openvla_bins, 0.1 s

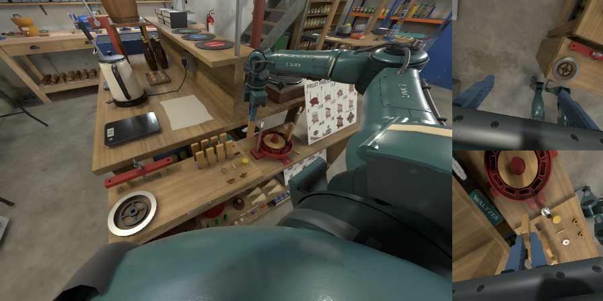R 104 -138 618, -1 69 72, 19 71 -68, 11. L -533 30 174, 0 69 72, 82 -42 40, 110. Base. Head -35 46. Camera 555, 0 -69 -72

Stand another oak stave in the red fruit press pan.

146 121 131 128 145 146 0 128 128 128 128 128 128 255 128 128 128 128 128
